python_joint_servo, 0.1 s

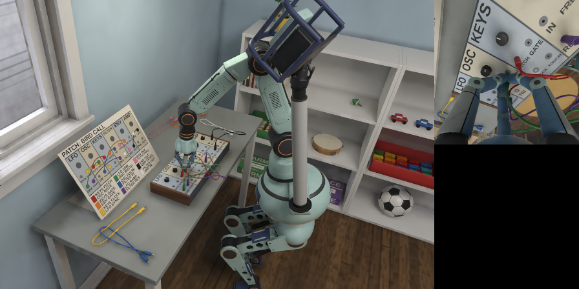R joints -13 6 121 -2 41 -149, 366 88 828, 1 2 -100, -96 28 0, 3, tips 0 -8 146, 7 6 145, -10 -6 144. Torso joints 121. Base. Camera 155 1247 1787, 6 -81 -58, -99 -12 7
arm.servo_j([-0.222, 0.100, 2.109, -0.042, 0.712, -2.606])
arm.gripper.move(0.003)
arm.move_thumb(0.000, -0.008, 0.146)
arm.move_index(0.007, 0.006, 0.145)
arm.move_middle(-0.010, -0.006, 0.144)
torso.move(0.121)
base.move(0.000, 0.000, 0.000)

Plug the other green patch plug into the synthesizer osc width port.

arm.servo_j([-0.238, 0.101, 2.107, -0.074, 0.727, -2.566])
arm.gripper.move(0.012)
arm.move_thumb(0.000, -0.019, 0.147)
arm.move_index(0.016, 0.009, 0.147)
arm.move_middle(-0.017, 0.006, 0.146)
